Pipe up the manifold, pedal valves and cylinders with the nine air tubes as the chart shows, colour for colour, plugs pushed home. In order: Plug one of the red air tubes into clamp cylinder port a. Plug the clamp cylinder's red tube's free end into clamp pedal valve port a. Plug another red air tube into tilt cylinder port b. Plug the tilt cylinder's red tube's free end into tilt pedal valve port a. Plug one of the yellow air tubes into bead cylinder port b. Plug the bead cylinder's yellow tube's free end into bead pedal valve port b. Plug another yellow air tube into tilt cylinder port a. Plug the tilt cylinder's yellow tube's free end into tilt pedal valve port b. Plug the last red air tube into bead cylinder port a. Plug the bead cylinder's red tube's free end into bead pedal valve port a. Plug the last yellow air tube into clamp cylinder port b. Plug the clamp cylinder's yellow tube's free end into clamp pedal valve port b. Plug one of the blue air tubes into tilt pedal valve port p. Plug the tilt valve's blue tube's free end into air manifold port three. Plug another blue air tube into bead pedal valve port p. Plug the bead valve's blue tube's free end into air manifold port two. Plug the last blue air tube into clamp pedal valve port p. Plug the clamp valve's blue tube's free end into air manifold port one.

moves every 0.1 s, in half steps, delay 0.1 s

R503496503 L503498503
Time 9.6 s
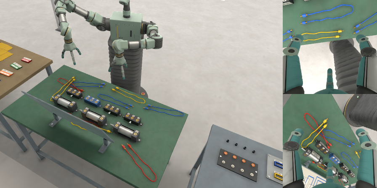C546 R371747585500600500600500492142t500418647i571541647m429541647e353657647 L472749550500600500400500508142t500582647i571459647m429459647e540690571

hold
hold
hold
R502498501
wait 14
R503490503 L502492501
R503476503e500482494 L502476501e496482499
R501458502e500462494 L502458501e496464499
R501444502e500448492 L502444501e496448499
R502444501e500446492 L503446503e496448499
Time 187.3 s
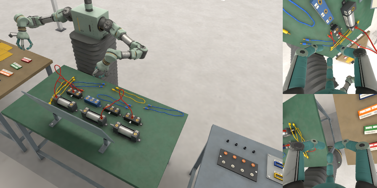C546 R269743600496591459470538587028t500478633i519511633m481511632e261724684 L429750538446584506449473418041t500528646i525486647m475485646e512719578

hold
Re497488503
Re492472510
Re490458517
Re489452522
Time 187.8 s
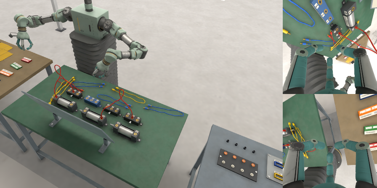C546 R269743600496591459469538587028t500478633i519511633m481511632e260722685 L429750538446584506449473418041t500528646i525486647m475485646e512719578

Re491450519
Re492448515
Re493448512
Re494448514
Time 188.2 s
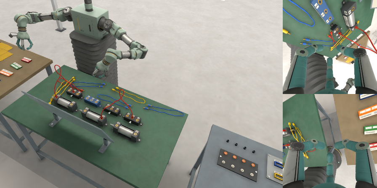C546 R269743600496591459469537587028t500478633i519511633m481511632e259714688 L429750538446584506449473418041t500528646i525486647m475485646e512718578

Re495454514
Re497458511
Re498458507
Re497456505
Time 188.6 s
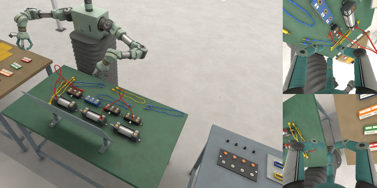C546 R269743600496591459469537587028t500478633i519511633m481511632e258707691 L429750538446584506449473418041t500528646i525486647m475485646e512718578

Re497458505
Re499458504 Le497502497
hold
hold
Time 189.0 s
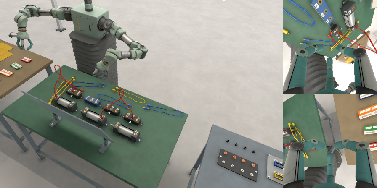C546 R269743600496591459469538587028t500478633i519511633m481511632e258700692 L429750538446584506449473418041t500528646i525486647m475485646e512718578

Re501488496
hold
hold
hold
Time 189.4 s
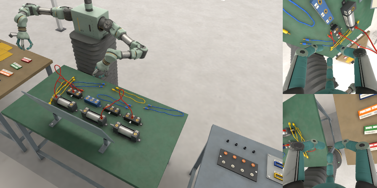C546 R269743600496591459469538587028t500478633i519511633m481511632e258697693 L429749538446584506449473418041t500528646i525486647m475485646e512718578

hold
R504496501
R525490493504500499500
R551482482506500500500
R585472464512500499500
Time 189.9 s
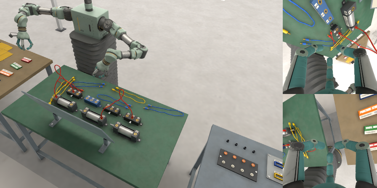C546 R270743600496591460469537587028t500478633i519511633m481511632e258697692 L429750538446584506449473418041t500528646i525486647m475485646e513718578

R615466452516500498500
R638460443518500499500
R649458438520500499500
R654462435522500498500e548446327
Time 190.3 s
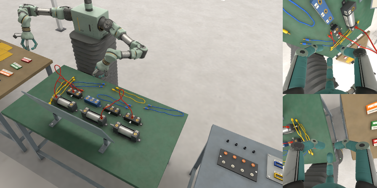C546 R285739593497594467469531590028t500478633i519511633m481511632e258693676 L429750538446584506449473418041t500528646i525486647m475485646e512718578

R653474429522500498500
R646502420524500497500
R634534413526500497500
R614570408526500497500
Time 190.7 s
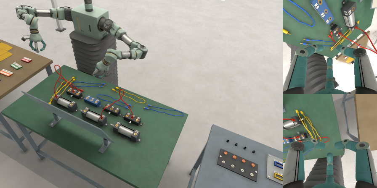C546 R309735582498598478470520593028t500478633i519511633m481511632e267685649 L429750538446584506449473418041t500528646i525486647m475485646e513718578

R592598406524500497500
R573620411522500498500
R561634419520500497500
R551646436514500498500
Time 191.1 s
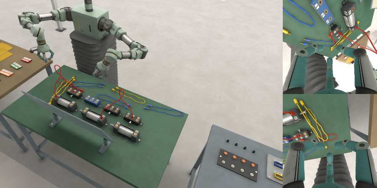C546 R326748567499600493470506595028t500478633i519511633m481511632e281690626 L429750538446584506449473418041t500528646i525486647m475485646e513718578

R545654452
R537650469502500499500
R530638481
R522612490
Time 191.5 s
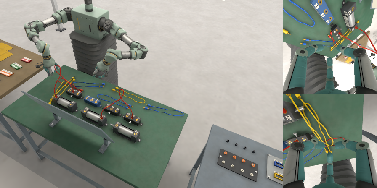C546 R334771558500600500470500595028t500478633i519511633m481511632e292704615 L429750538446584506449473418041t500528646i525486647m475485646e513718578

R515584496
R510550497
R504524501
hold
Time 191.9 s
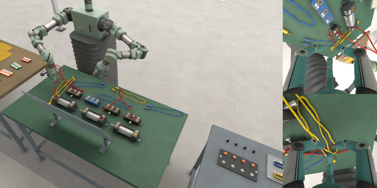C546 R337787556500600500470500595028t500478633i519511633m481511632e297715613 L429750538446584506449473418041t500528646i525486647m475485646e513718578

R499502504500500500500
hold
R499498502
hold
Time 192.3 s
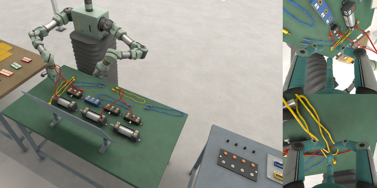C546 R337788556500600500470500595028t500478633i519511633m481511632e297715613 L429750538446584506449473418041t500528646i525486647m475485646e513718578

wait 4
R497496503
hold
hold
R499522504500504500500
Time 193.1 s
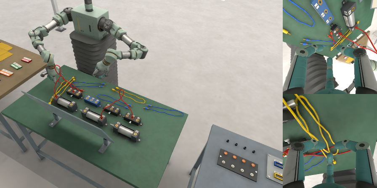C546 R337788556500600500470500595028t500478633i519511633m481511632e297715613 L429750538446584506449473418041t500528646i525486647m475485646e513718578

R501548504500506500500
R503570503500510500500
R504578501500510500500
R504574501e527560501
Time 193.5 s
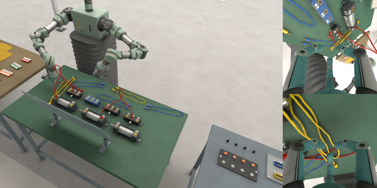C546 R337794556500600500473500596028t500478633i519511633m481511632e298719613 L429750538446584506449473418041t500528646i525486647m475485646e513718578

R502566501
R501558502498502501500
R499548502
R499534504
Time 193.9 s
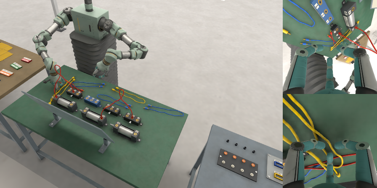C546 R338807556500600501476499597028t500478633i519511633m481511632e301727613 L429750538446584506449473418041t500528646i525486647m475485646e513718578

hold
hold
hold
hold
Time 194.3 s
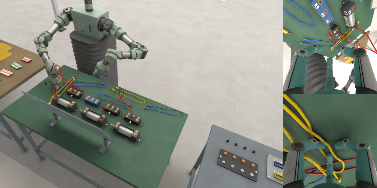C546 R337810556500600500476500597028t500478633i519511633m481511632e302730614 L429750538446584506449473418041t500528646i525486647m475485646e513718578

Rt500501500
R501502502t500506500i495498500m504497500
R501506502
R501510504i495498500
R500510506t500499500i495497500m504497500
